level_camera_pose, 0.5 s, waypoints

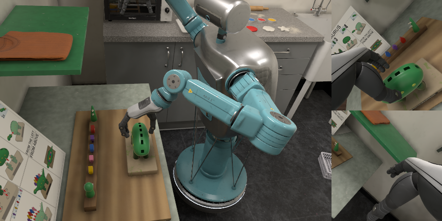R -88 372 1074, 0 100 0, -97 0 -25, 96, tips 15 -12 123, 21 106 124, 4 106 125. L -38 596 612, 0 100 -2, 99 1 17, 62, tips 15 -8 124, 21 -85 126, 4 -86 126. Base. Camera 720, 5 63 77, 100 -8 0
R478593518500600500403500475096t500500500i500500500m500500500 L491649403500600498599501517062t500500500i500500500m500500500 B500500500

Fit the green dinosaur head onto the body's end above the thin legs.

R478593519 L474642384502599484599501517062
